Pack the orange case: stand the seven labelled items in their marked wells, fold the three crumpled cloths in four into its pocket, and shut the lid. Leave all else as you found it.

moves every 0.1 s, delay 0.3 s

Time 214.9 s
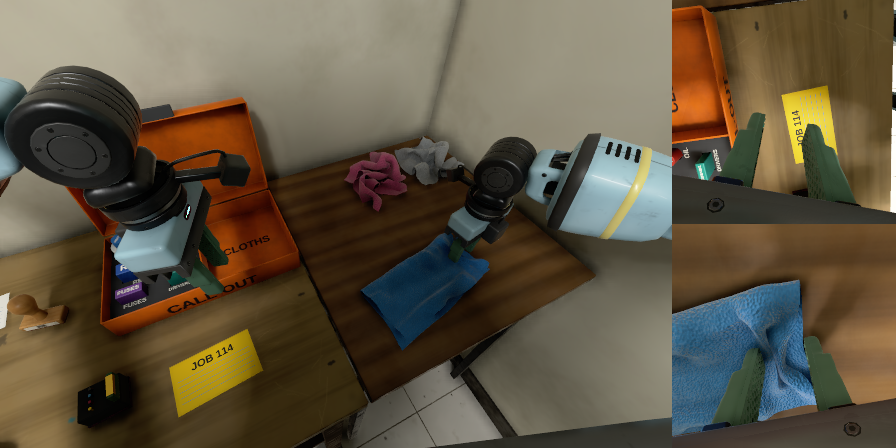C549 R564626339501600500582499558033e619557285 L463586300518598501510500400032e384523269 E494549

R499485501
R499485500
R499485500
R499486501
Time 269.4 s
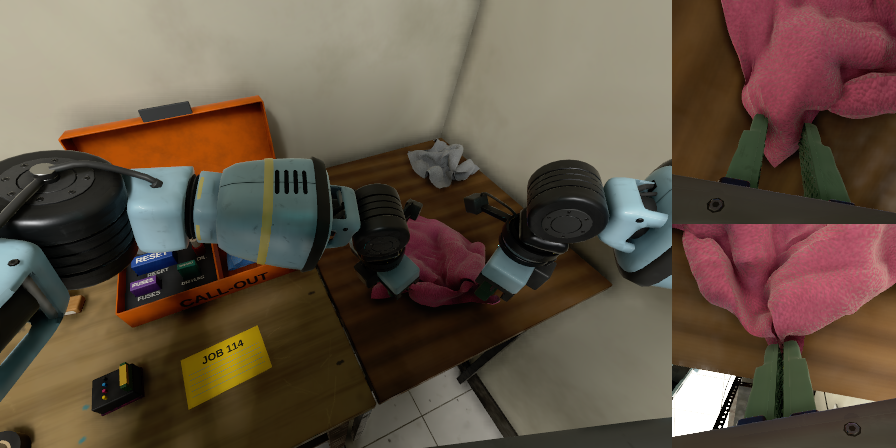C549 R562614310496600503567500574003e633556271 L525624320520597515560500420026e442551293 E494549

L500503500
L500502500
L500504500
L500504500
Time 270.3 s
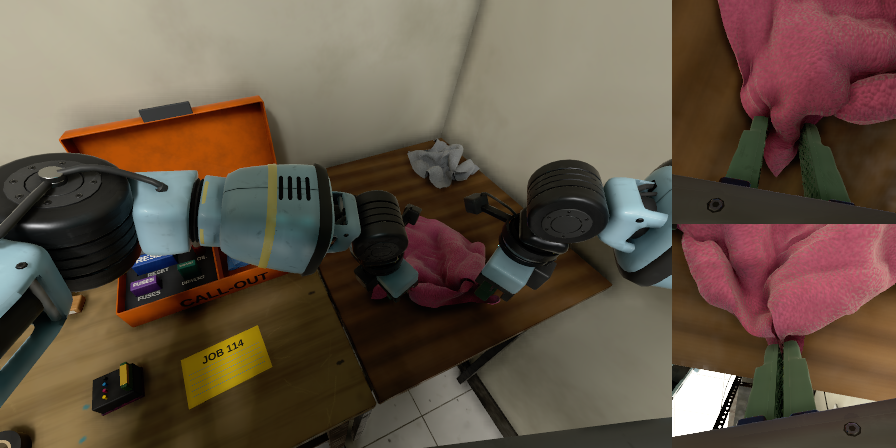C549 R562614310496600503567500574003e633556271 L525627320520597515560500420026e443552293 E494549

hold
hold
L500501500500500500493
L500502500
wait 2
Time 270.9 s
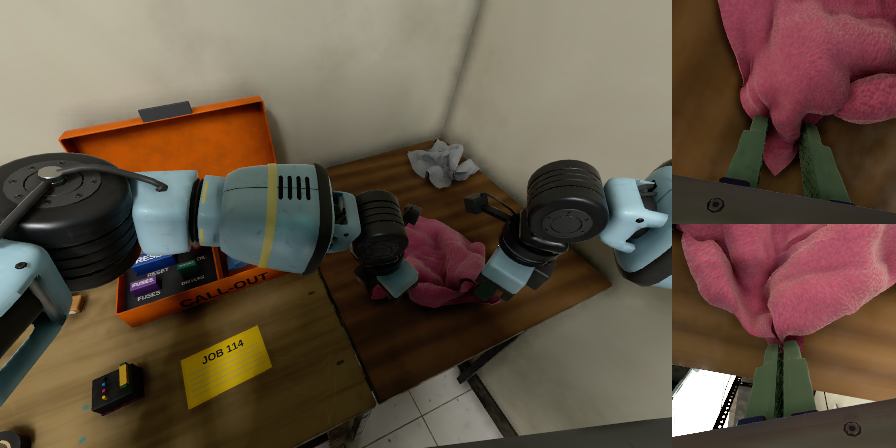C549 R562614310496600503567500574003e633556271 L525627320520597515560500420026e443552293 E494549

L500503501500500500493
hold
hold
L500502500
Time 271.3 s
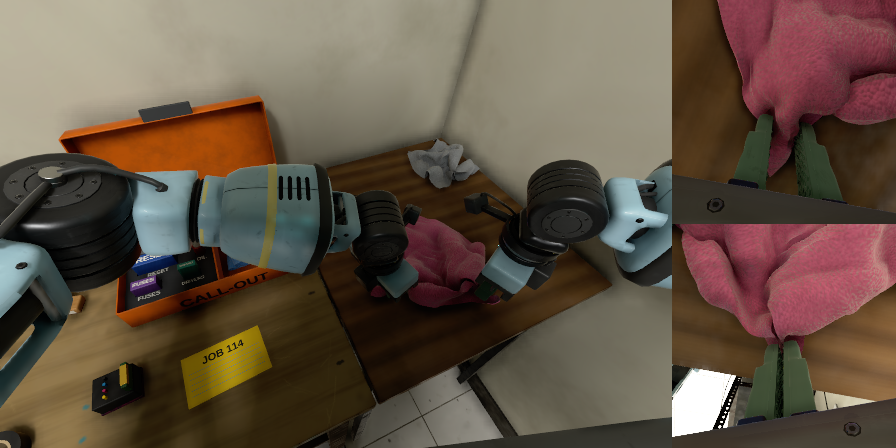C549 R562614310496600503567500574003e633556271 L525627320520597515560500420013e443552293 E494549

L500503500500500501495
hold
L500502500500500500497
hold
L500503500
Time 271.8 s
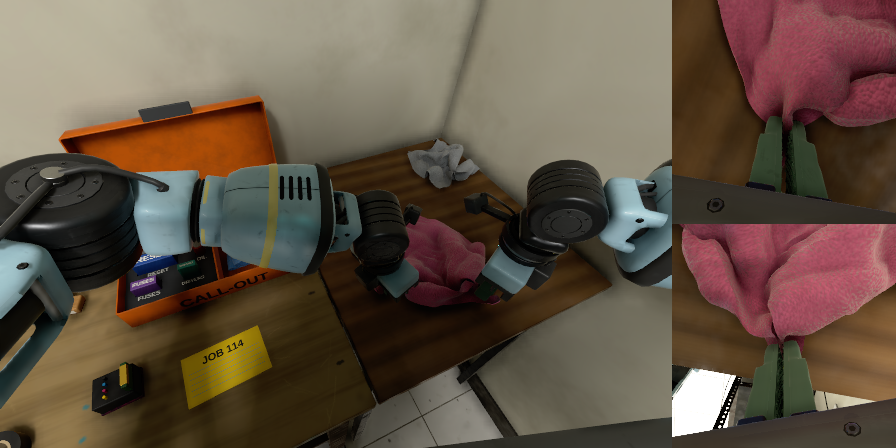C549 R562614310496600503567500574003e633556271 L525627320519597515560500420005e443552293 E494549

hold
hold
L500503500500500500504
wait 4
R501497501500498501500 L500496497499500499500
R502493501499496501500 L500489494498501498500
R503488501499495502500 L501480491498503497500
R504485501499494503500 L501474488498504496500
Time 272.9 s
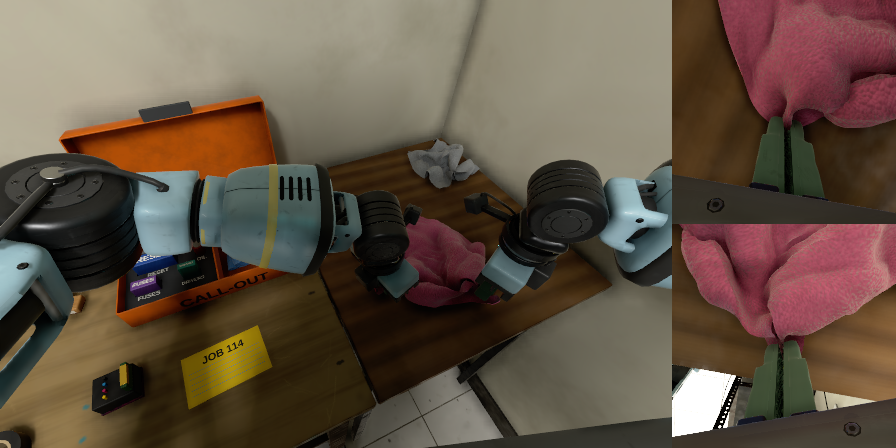C549 R562614310496600503567500574003e633556271 L525627320520597515560500420002e443552293 E494549

R505484500498492503500 L501471487498503495500
R505484500498492503500 L501470487498503495500e486486500
R505484500498493503500 L501471486497503495500e489486500
R505483499497493503500 L503472485497502495500
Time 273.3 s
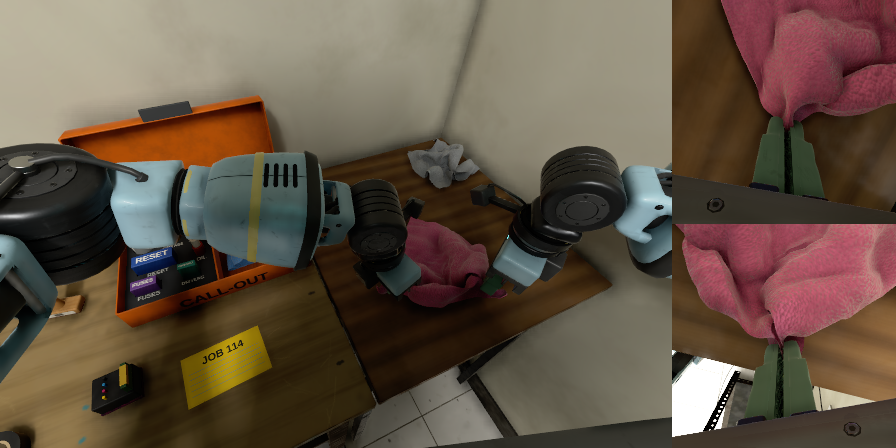C549 R563609310493600501561503579003e634554269 L525619316524596512557496418002e439549294 E494549

R505482498497492503500 L504473484497502495500
R506482497497492503500 L505473482497502495500
R507481495497493503500 L506474481497502495500
R507481493497493503500 L507475480497502495500
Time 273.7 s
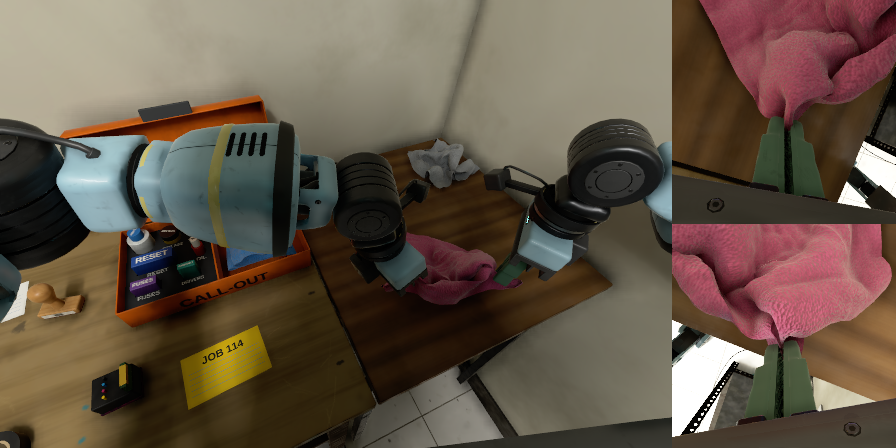C549 R566602310489599497551509585003e636552267 L526606310532594508553489416002e434543293 E494549

R507480492497492503500 L508476480497502495500e497492499
R508479491497492503500 L509477479497501495500e497490499
R508479491497493503500 L510478478497501494500
R508480490496493503500 L511480477496501494500
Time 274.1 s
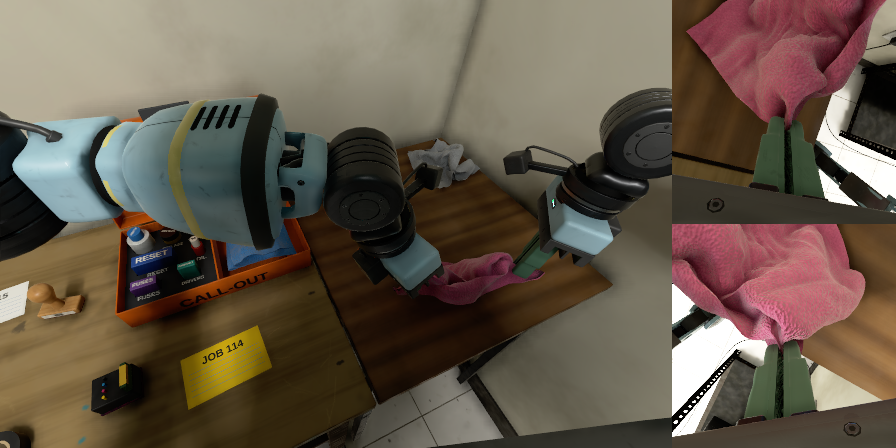C549 R568594308485598491541514590002e638549265 L529595302539592503549482415002e431540293 E494549

R508479490496493503500 L511479477496500495500
R509479489496493503500 L511479477496500495500
R509479489496493502500 L511479477496500495500
R508479490496493502500 L511479478496500495500
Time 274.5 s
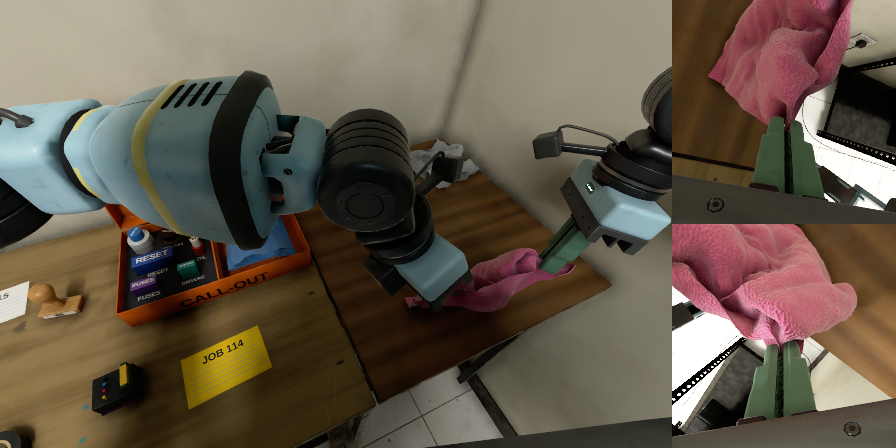C549 R572585304482597485529520593002e639547262 L533585292547588498546474415002e430538293 E494549

R507482491496494502500 L510481480497500495500
R507484492497495502500 L508484483497500496500e504492499
R505488494498496502500 L506488487498500497500
R503492496498497501500 L504491490498500497500
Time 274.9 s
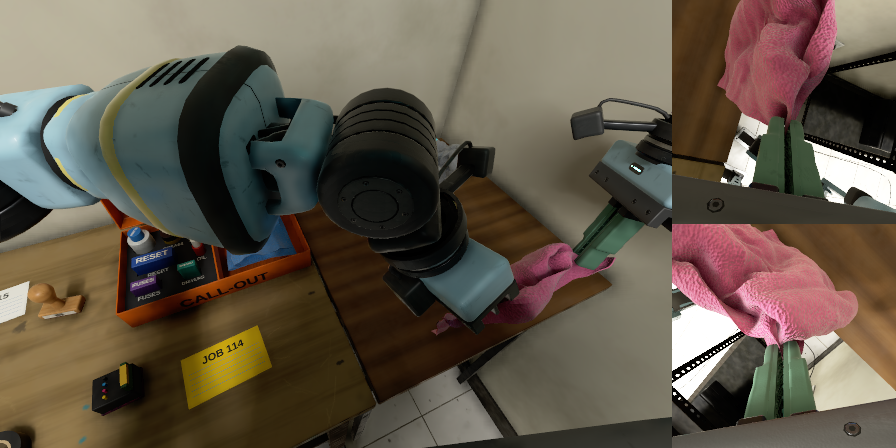C549 R576576299480595477518527595002e640545259 L538576282553585493544466417002e432536293 E494549

R502497498 L502496495
hold
R500500500
hold
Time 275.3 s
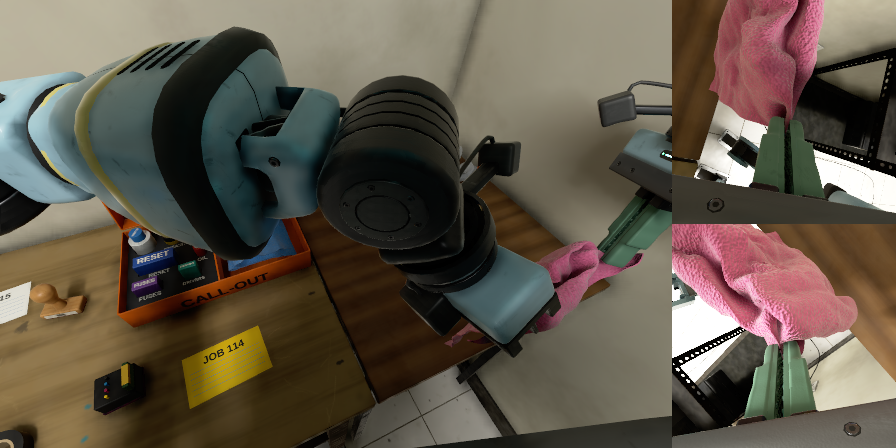C549 R578571296479594472512531594002e641544259 L540571277557581491543461418002e433534293 E494549

hold
R500500500
hold
hold
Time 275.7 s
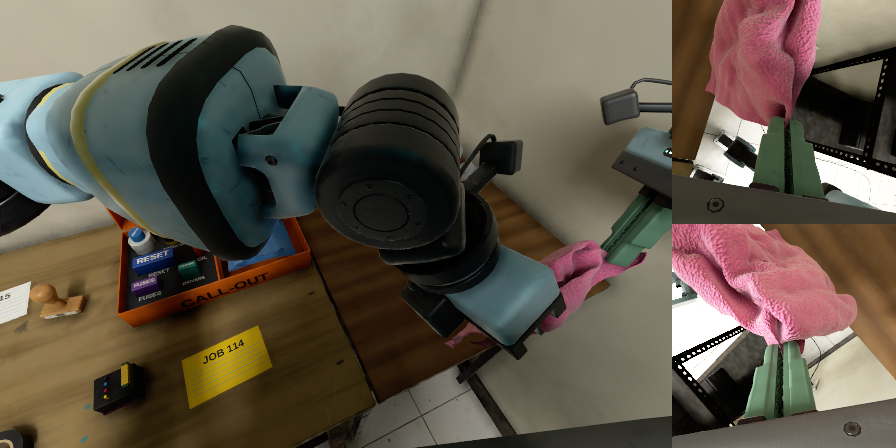C549 R578571296479594472512531594002e641544259 L540571276558581490542460419002e433534293 E494549

hold
hold
hold
hold
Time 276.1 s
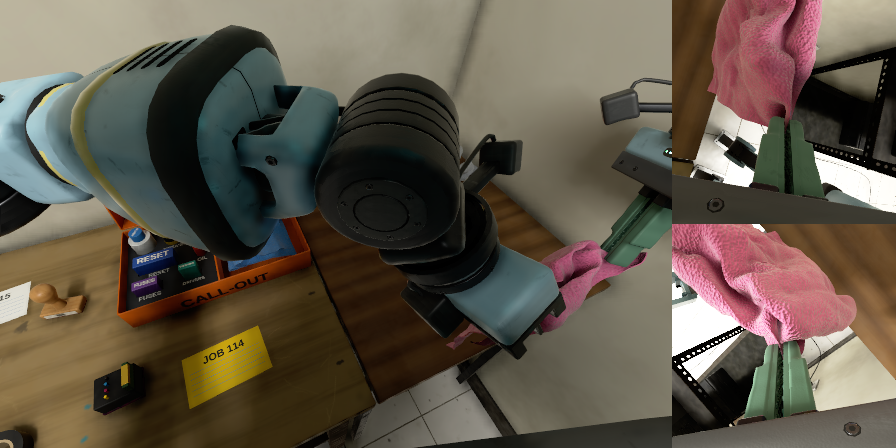C549 R578571296479594472512531594002e641544259 L540571276558581490542460419002e433534293 E494549

hold
hold
hold
hold
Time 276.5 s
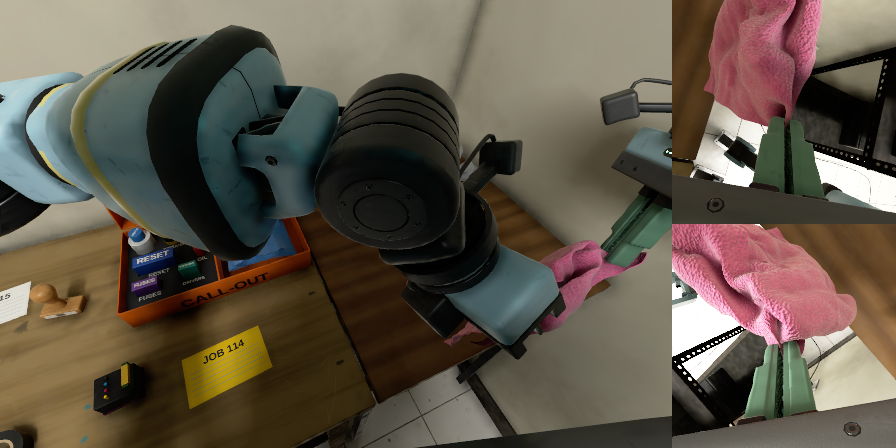C549 R578571296479594472512531594002e641544259 L540571276558581490542460419002e433534293 E494549

hold
hold
R501498498 L501499497
R503497496 L501497495
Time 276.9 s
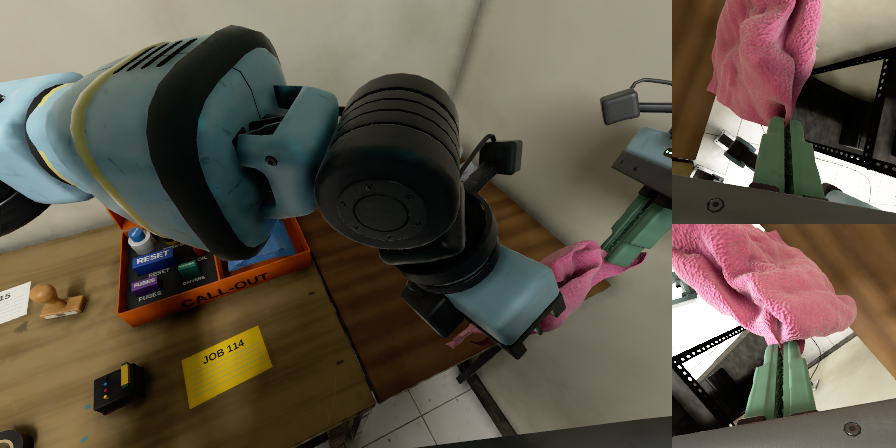C549 R578571296479594472512531594002e641544259 L540571276558581490542460419002e433534293 E494549

R505496494499500501500 L502495492500500499500
R506494492 L502494490
R506494491 L503494489500500498500
R507494491499500500500 L503494489
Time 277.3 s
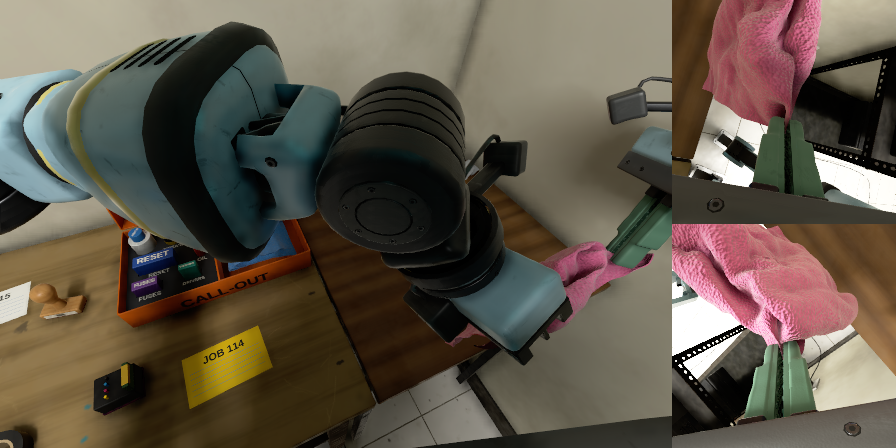C549 R579570295479594472512531594002e641544258 L541570275558581490542460419002e434534293 E494549

R507494492498499500500 L502494488499500499500
R506494492 L502494489499500499500
R505495494499500500500 L501495492
R504497497 L500497495500500499500
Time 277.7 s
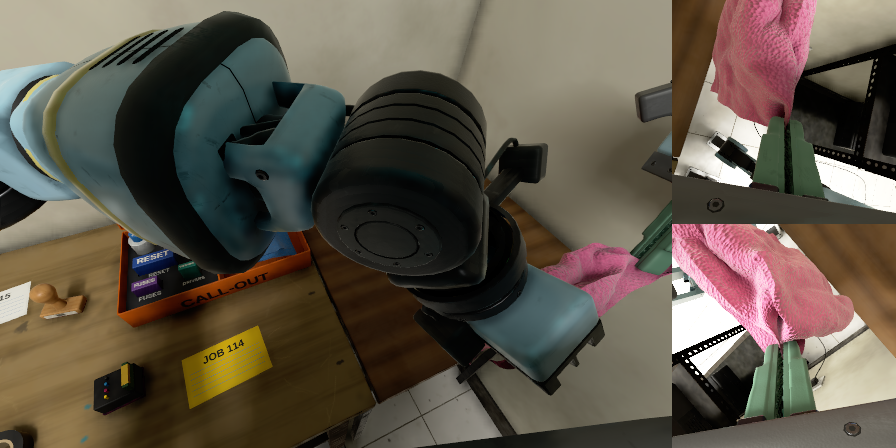C549 R582567291479593470511533594002e643543254 L542567270560580491542459419002e435532293 E494549

hold
L499500499
R501499500500500500500
hold
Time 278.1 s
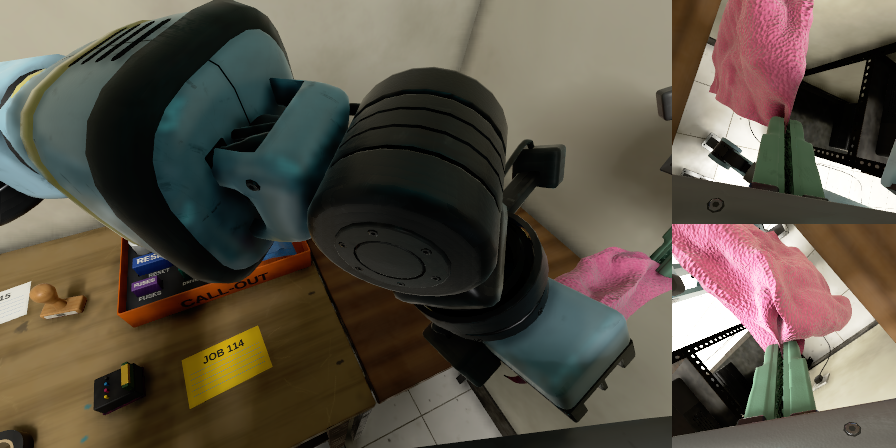C549 R584566289478592469511534593002e644543252 L543566267561578491541458419002e436531293 E494549

hold
R500500501
hold
hold
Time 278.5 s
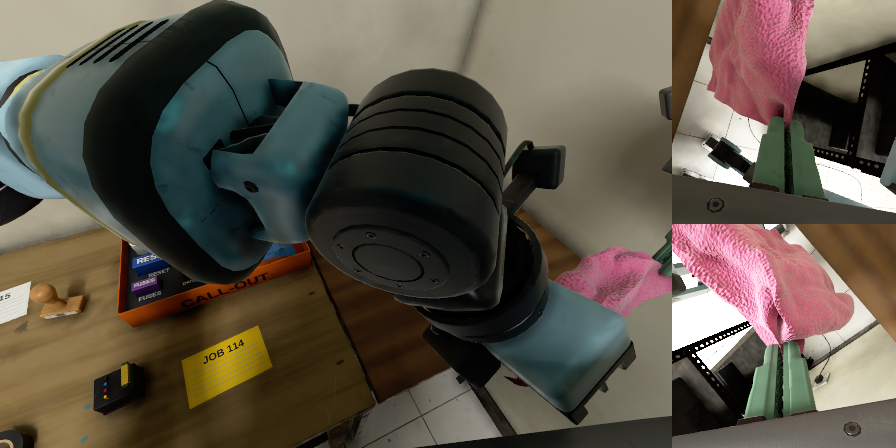C549 R584565289478592468511534593002e644542252 L543566267561579491541458419002e436531293 E494549

hold
hold
hold
hold
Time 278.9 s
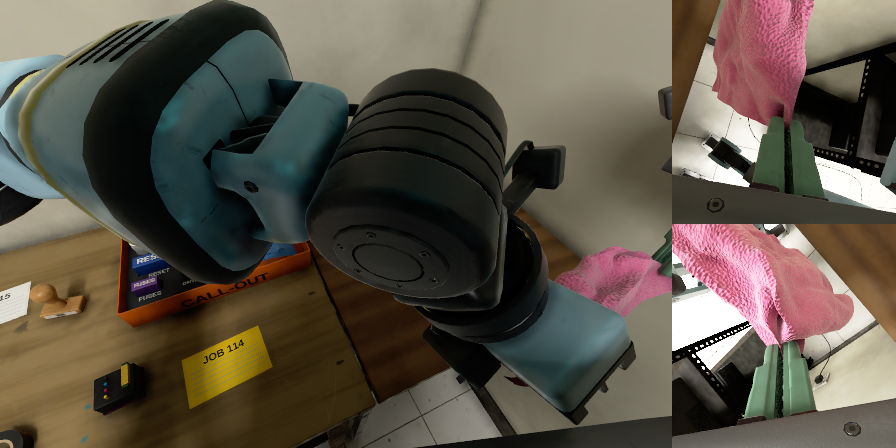C549 R584565289478592469511534593002e644542252 L543566267561579491541458419002e436531293 E494549

hold
hold
hold
hold
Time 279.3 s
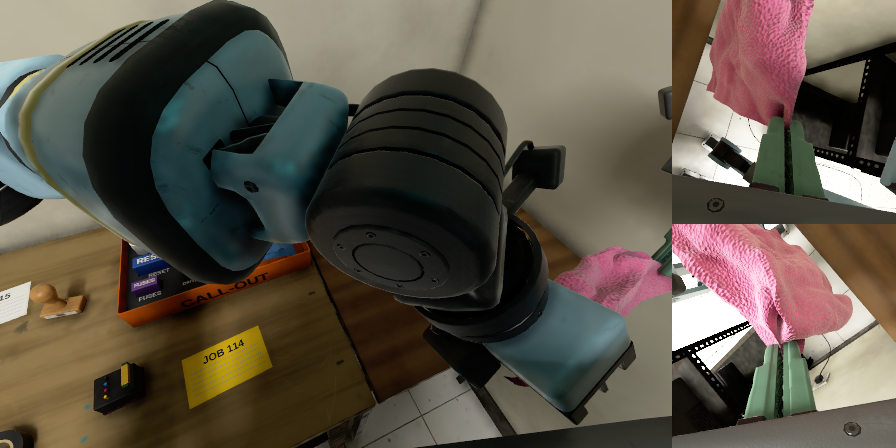C549 R584565289478592469511534593002e644542252 L543566267561579491541458419002e436531293 E494549

hold
hold
hold
hold
hold
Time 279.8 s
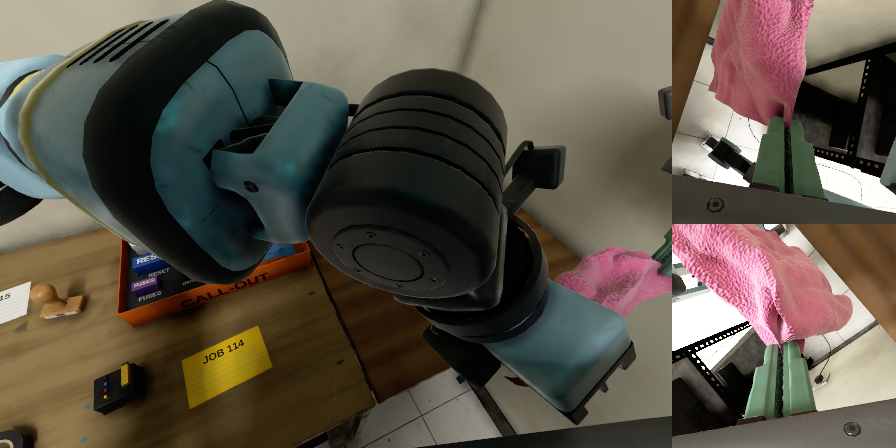C549 R584565289478592469511534593002e644543252 L543566267561579491541458419002e436531293 E494549

R501506501 L499505500
R501512501 L500511499
R501518500 L500518499
R500522500 L499523500e500508501
R500524501500499499500 L499525500
R500525501 L499525499
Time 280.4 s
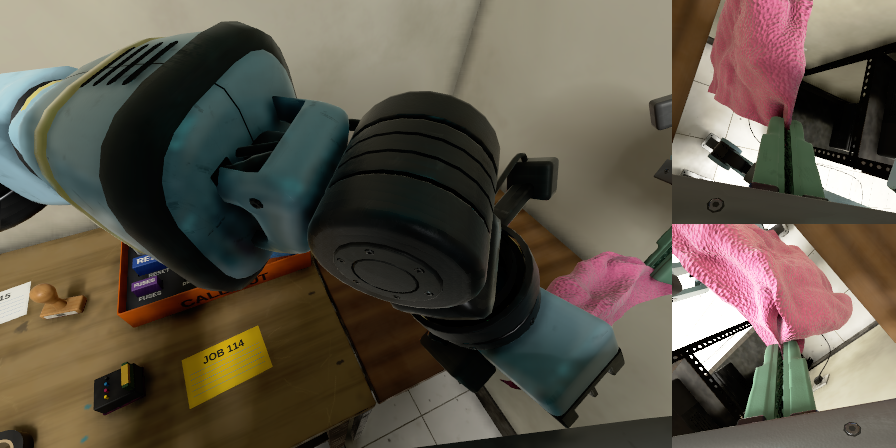C549 R584569289478592468511534593002e644543251 L543569267561578491541458419002e436532293 E494549

R500525501 L500524499
R501525500 L500525499
R501525500501499500500 L500525500
R500524500 L500525500499500500500
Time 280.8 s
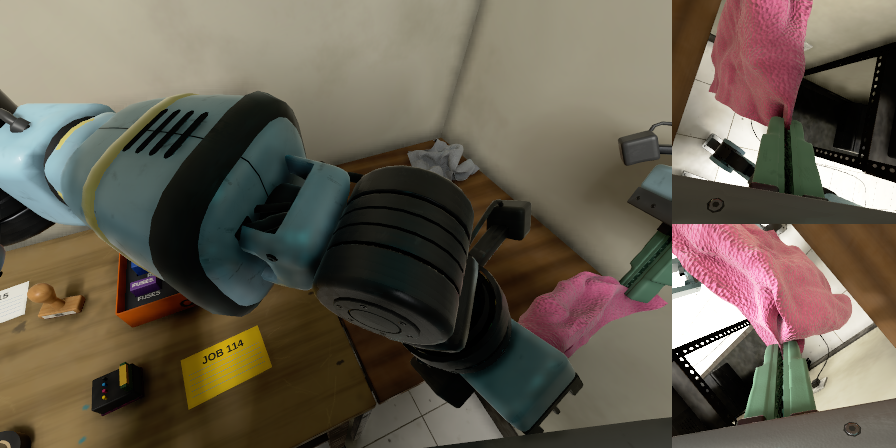C549 R584578289479592468510535593002e645545249 L543578267561578491541458419002e436536293 E494549

R500524500 L499525500
R501525500 L499525500
R501525500500499500500 L500525499e501511500
R500524501 L500525499
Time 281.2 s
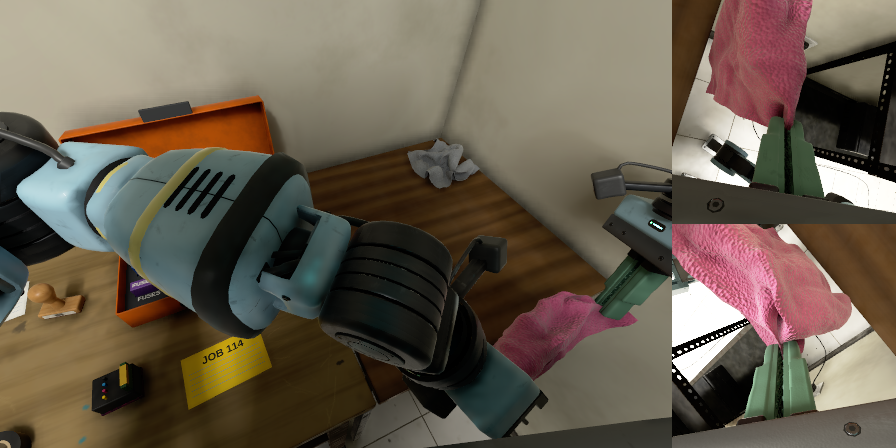C549 R584589289479593468509534594002e645546247 L543589267561578490541457419002e436543294 E494549

R500524502501499499500 L499525500501500501500
R499524503502499499500 L498525502501500502500
R497523505502498500500e498502506 L497524504502500502500
R495521509503497500500 L496522506502500502500
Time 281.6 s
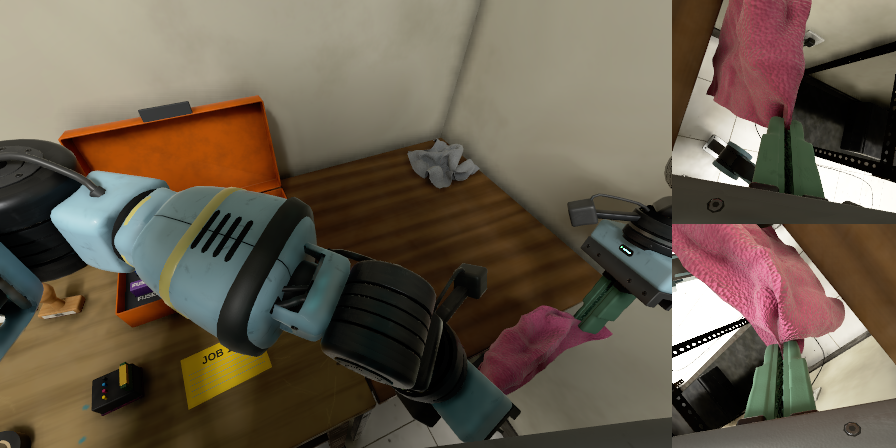C549 R583600289479592468508534594002e645548247 L543600267561578490541458419002e436549293 E494549

R493518513503497499500 L493520510502499503500
R491517515503498499500 L491517512503499503500
R490515517504498500500 L491515514504500503500
R489513518505497500500 L490514515504500504500
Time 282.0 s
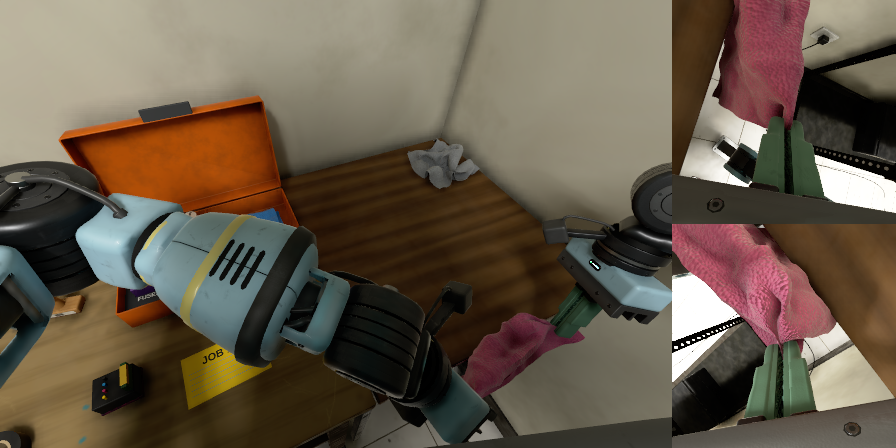C549 R582610292481594471505531595002e644550250 L542609269559580493543461418002e436554293 E494549

R489512519505496500500 L489512515504499504500
R488510520505496500500 L489510515505499504500
R487508520505496500500 L489509516505499505500e498492501
R487506521506497500500 L488507516504499505500e498490501
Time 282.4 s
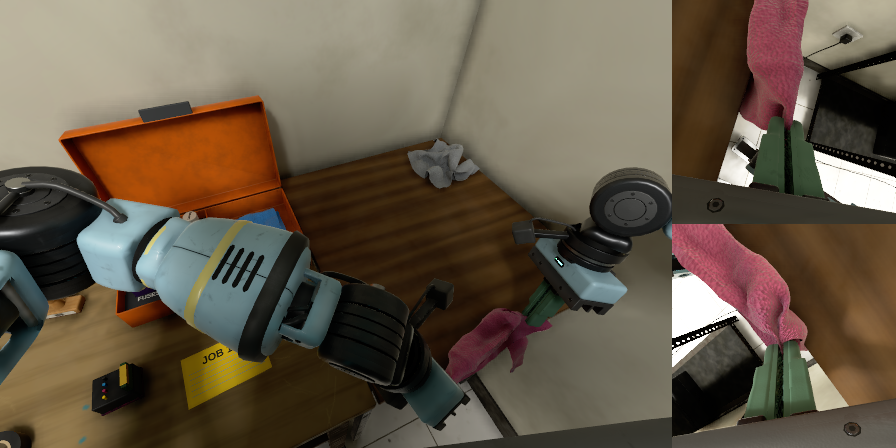C549 R577616299482595475501526597002e641553257 L538616275555583498545468417002e435555293 E494549

R487504521505497501500 L488504516504499505500
R486502521505496501500 L487502517504498504500
R485501521505496501500 L486501517504498504500
R485500520505497501500e489501515 L486501517504499505500
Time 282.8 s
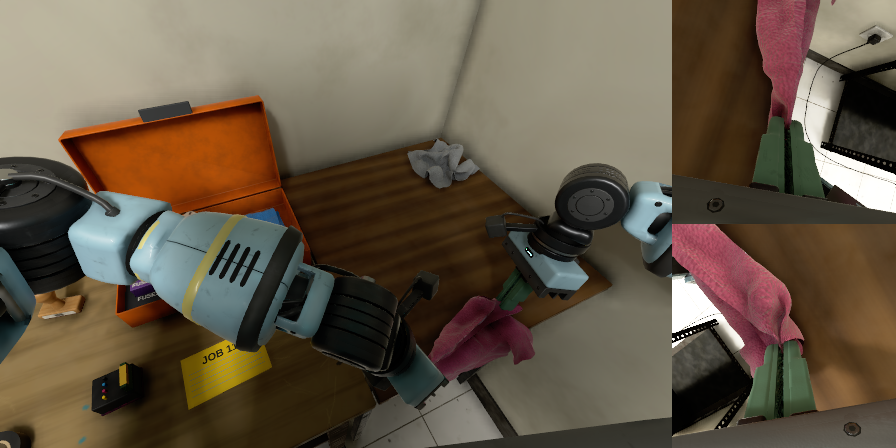C549 R571619308483597481496519598002e637557264 L533619282550587505548477416002e433553293 E494549

R485500520505497501500e489500515 L487500516504499505500
R486501521505497501500 L487500516504499505500
R485501520504497501500 L486501517504499505500
R485500520504497501500 L486500517503499504500
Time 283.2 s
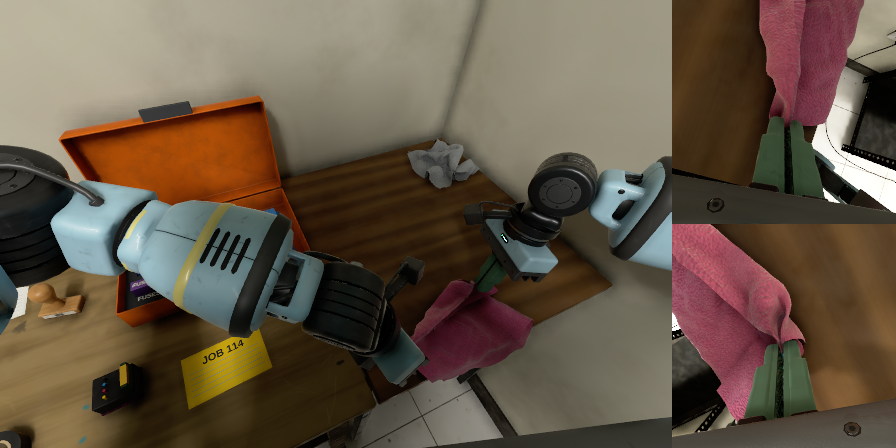C549 R565620317482597486491512599002e632559271 L527620290544589511551485415002e431550293 E494549

R485500520504497500500 L485500517503499504500
R485500521504498500500 L485500518503499504500e494490499
R485499521504498501500 L485499518503499504500
R486499520504497501500 L485499518503499504500
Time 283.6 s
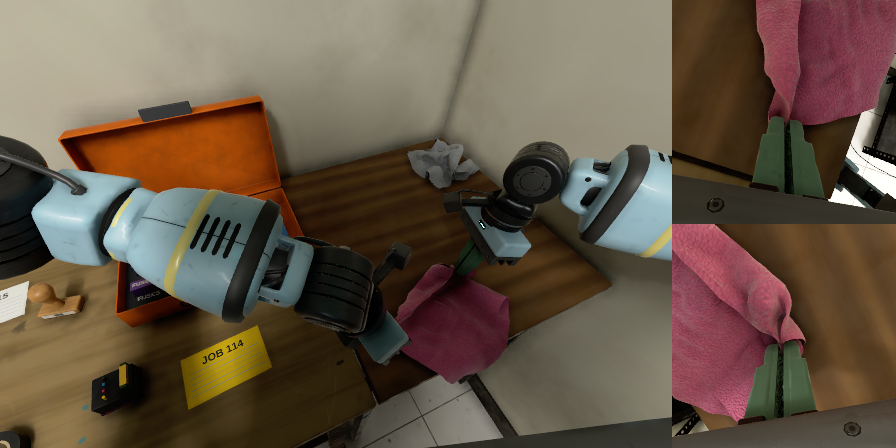C549 R558620326481598491486506599002e627560277 L522620297538591517553493416002e428547293 E494549

R486499520504497500500 L484500519502499503500
R485499521503498500500 L483499519502500503500
R484499521503499500500 L483499519502500503500
R485499520503498500500 L484499519502500503500
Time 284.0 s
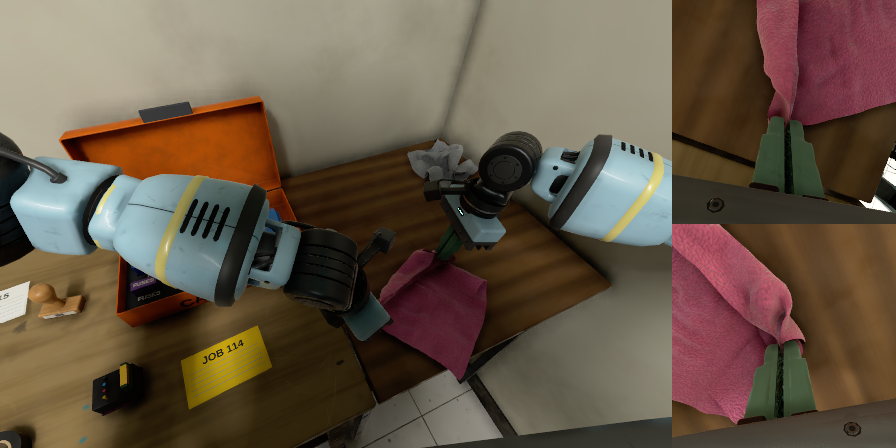C549 R551620334480598495481501598002e620561283 L515620305533592521555500416002e425544292 E494549

R487499518503498500500 L486499517501500503500
R489499515503499500500 L487499515501500502500
R492499512502499500500 L490499511501500502500e497494499
R495499508 L493499507
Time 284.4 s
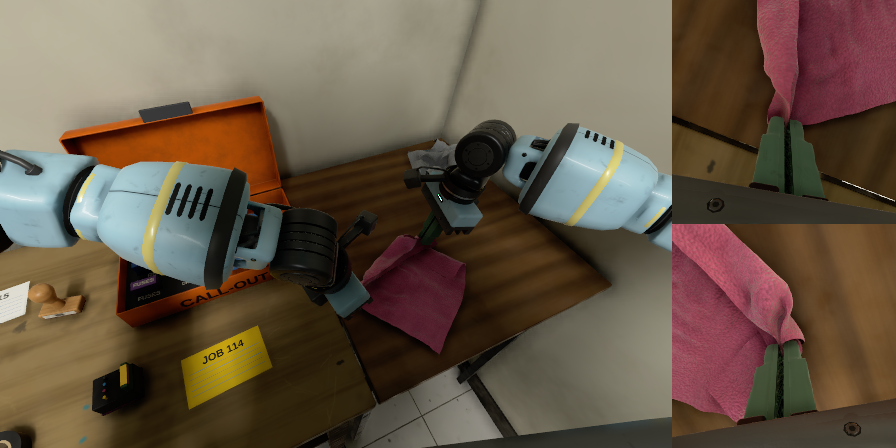C549 R544620343479598498479498598002e613562289 L508619313530592524555504416002e421542291 E494549

R498500504501500500500 L497500503
hold
hold
hold
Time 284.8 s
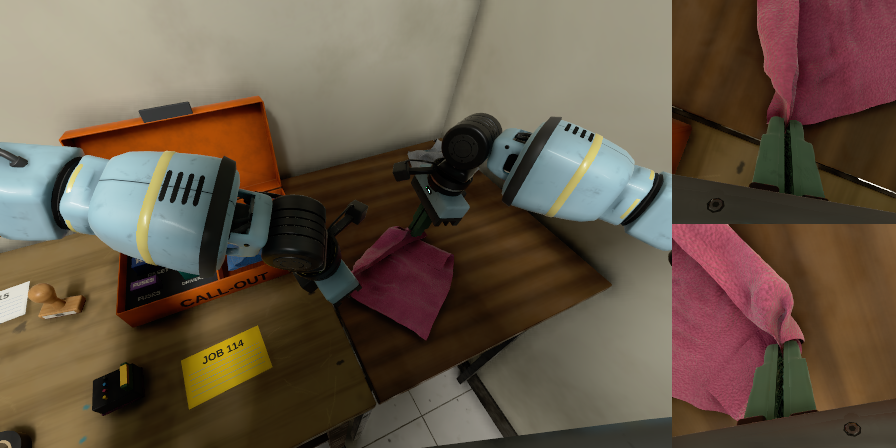C549 R540619347479598500477496597002e608563292 L505619318528593525554506416002e419540291 E494549

R503496499500503499500e503494500 L501496498
R504492497499507498500 L502492497499499500500
R506487495498512497500 L503487496499499499500
R507484493498515496500 L505483494498499499500
R507481493498517496500 L505481494498498499500
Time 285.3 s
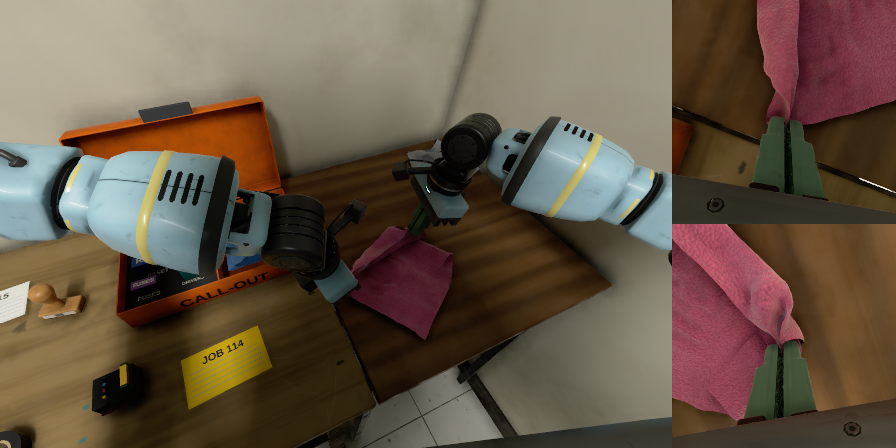C549 R540619347479598500479495598002e608562292 L505618318528593525554506416002e419540291 E494549

R507481493497517496500 L506482493498498499500
R508480492497517496500 L506481493498498499500
R508479491497517495500 L506480493497498499500e502487499
R509478490496517495500 L507478492497498498500
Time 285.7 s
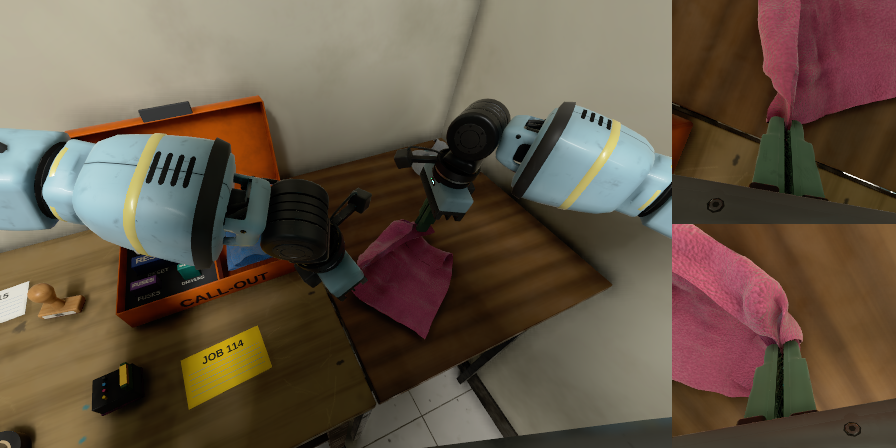C549 R543612345484599501499498600002e610558292 L507612316529593524556504417002e419537291 E494549

R510476489496516495500 L508475491497498498500
R511475487496516496500 L508475489498498498500
R511475487496517496500e507484497 L509475489498498498500
R512476486496517495500 L510476488497498498500
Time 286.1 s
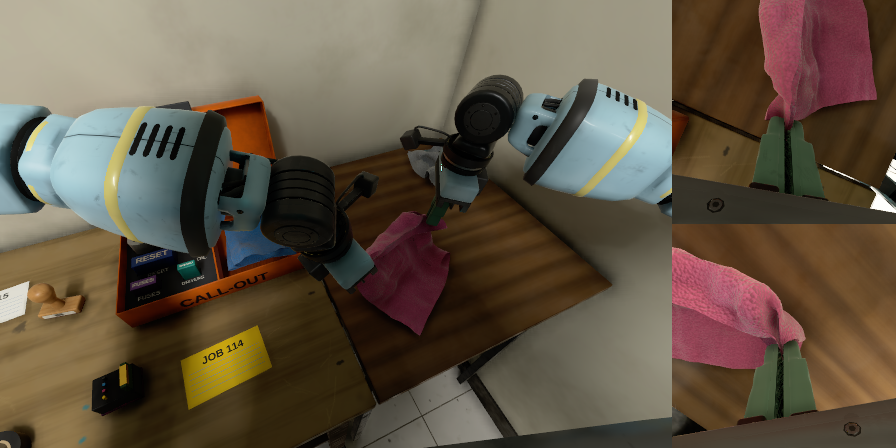C549 R545603341490600500523502597003e611554292 L509603313531593522559500419002e419532290 E494549

R512476486496517495500 L510477487497498498500
R513477485496517495500e503495498 L510477486497498498500e505485498
R514477484496517496500e507489495 L510477485497497498500
R515477483495515496500 L511476484497497498500
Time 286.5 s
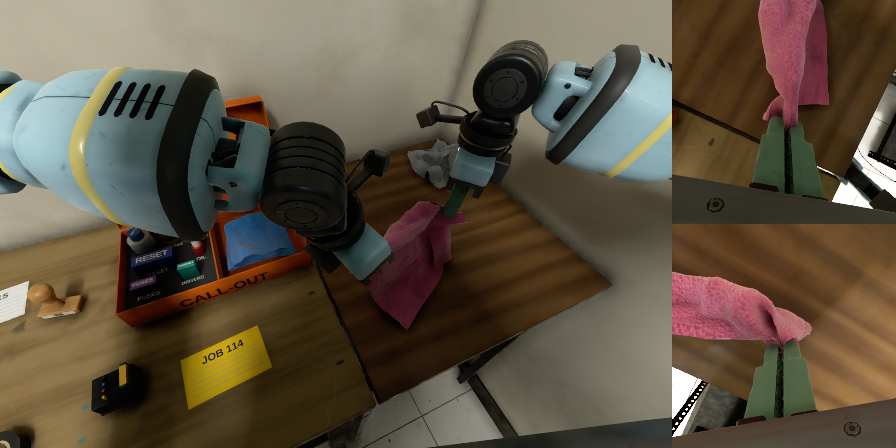C549 R550592335496600496545506589003e613548291 L513592309533592520561495421002e420527289 E494549

R516475482495513496500e510482492 L512476483497497497500
R516475481495513497500e512475489 L512475482498497497500
R516475481495512497500e513474487 L512475482498497498500
R515477483496511497500e510481489 L511477483497498498500
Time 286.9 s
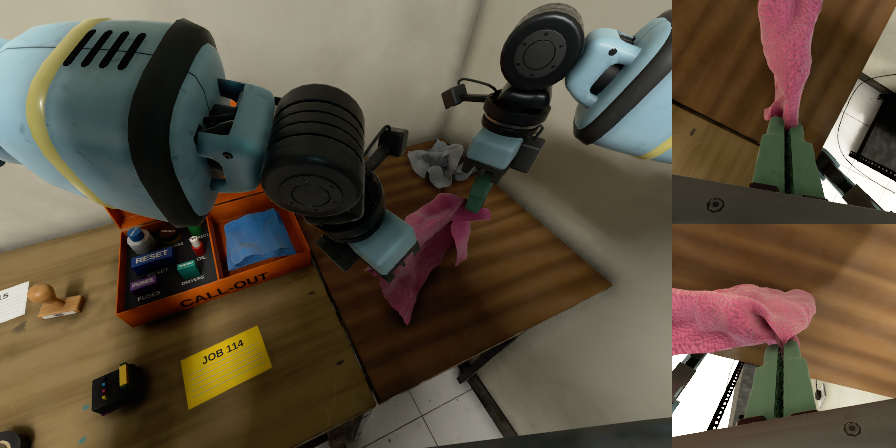C549 R555582329500599490565508576003e616544289 L518582303536592518564490424002e422522289 E494549

R514481485496509497500e509484490 L510481485497498498500
R511486489497507498500e508487491 L507485488
R508490492498505498500e505491493 L504490491499499499500e503495498
R505494496e504494495 L502494494
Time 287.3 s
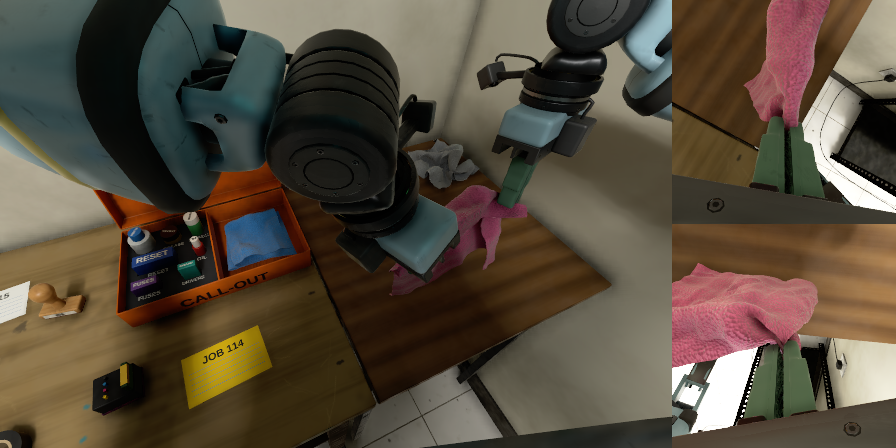C549 R560572321501599483576510564003e621535285 L523573297539590518566486427002e425517288 E494549

R503499499500502499500
L500498498499500501500
L499501498
hold
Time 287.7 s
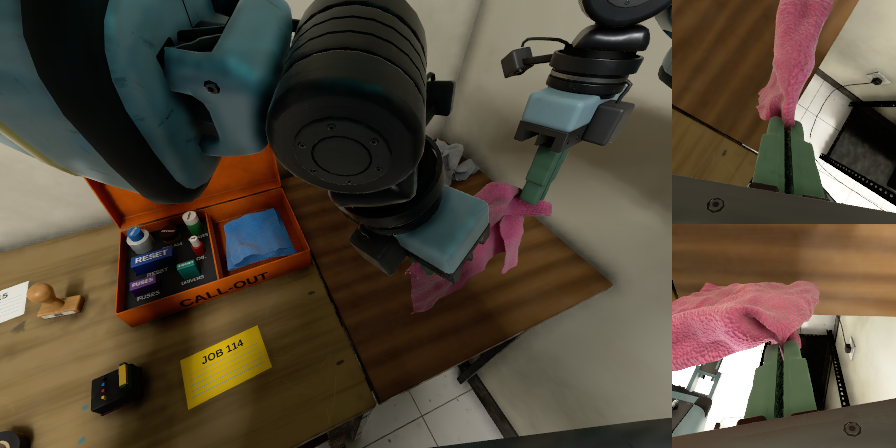C549 R563567317501598480581511558003e623530282 L526567293541590517568483428002e427514287 E494549

hold
hold
hold
hold
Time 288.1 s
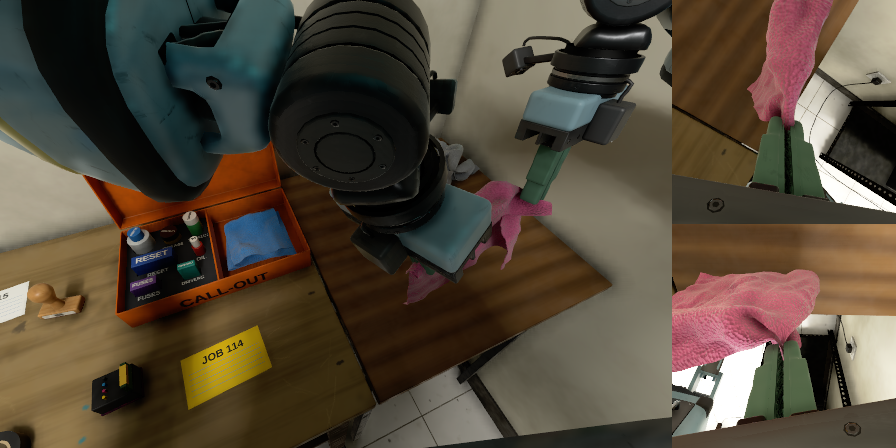C549 R563567317501598480581511558003e623530281 L526567293540590517568483428002e427513287 E494549

hold
hold
hold
hold
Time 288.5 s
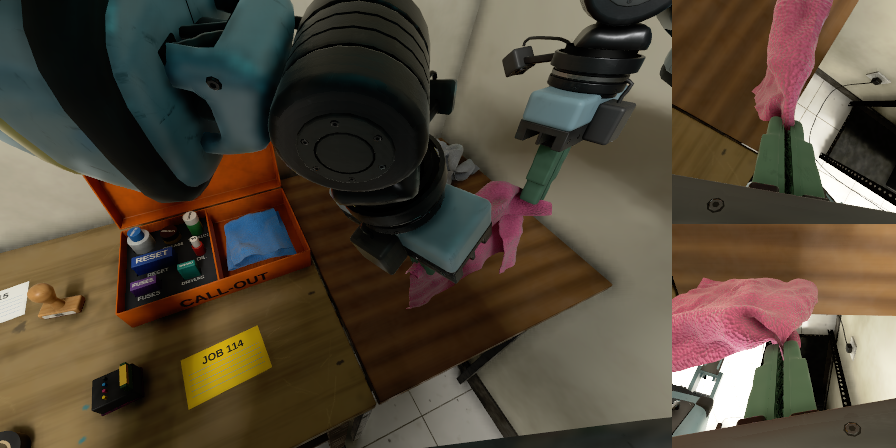C549 R563567317501598480581511558003e623530281 L526567293540590517568483428002e427513287 E494549

hold
hold
hold
hold
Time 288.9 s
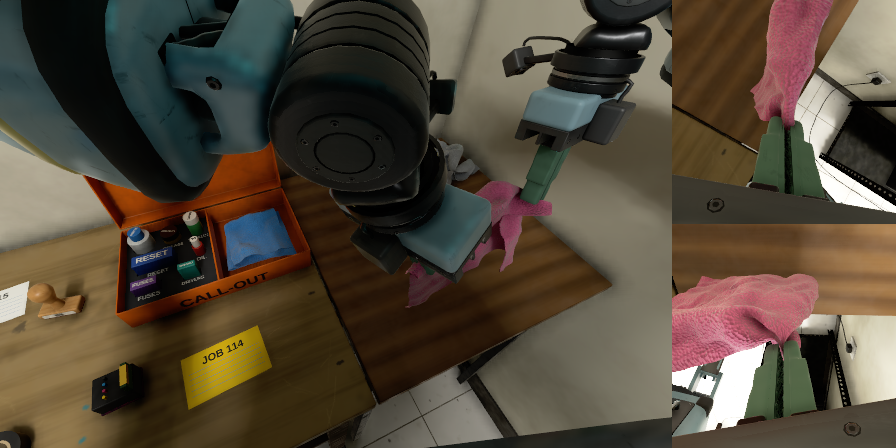C549 R563567317501598480581511558003e623530281 L526567293540590517568483428002e427513287 E494549

hold
hold
hold
hold
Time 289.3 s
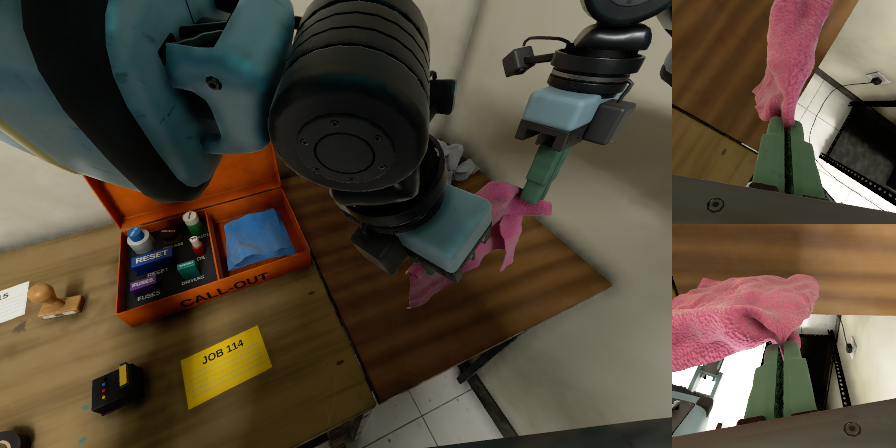C549 R563567317501598480581511558003e623530281 L526567293540590517568483428002e427513287 E494549

hold
hold
hold
hold
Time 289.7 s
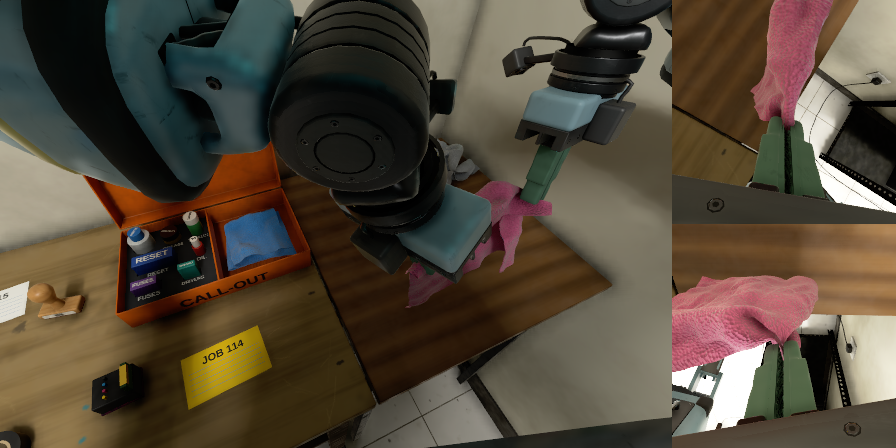C549 R563567317501598480581511558003e623530281 L526567293540590517568483428002e427513287 E494549

hold
hold
hold
R501505503501498499500 L497504501
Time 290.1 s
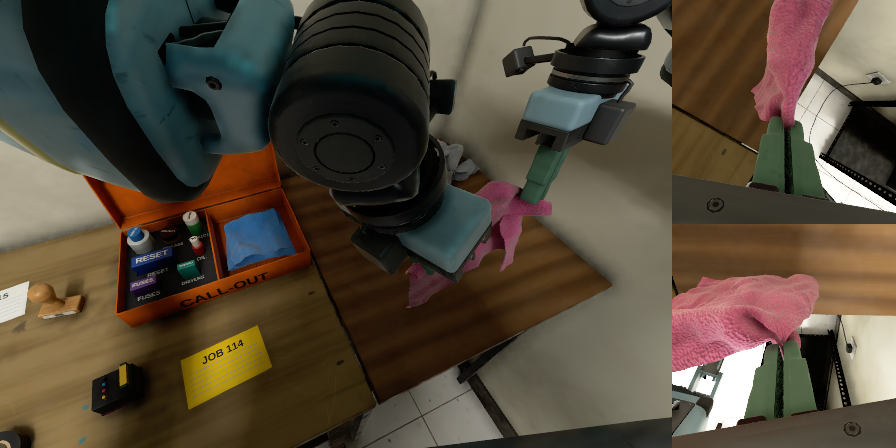C549 R563567317501598480581511558003e623530281 L526567293540590517568483428002e427513287 E494549

R498510507502495500500 L495510505500500502500
R495516511503493500500 L492515509500499503500
R494519513505491501500 L491519512500499504500
R493521514505489501500 L490521514500499505500
R493522515505489501500 L490521514500498505500
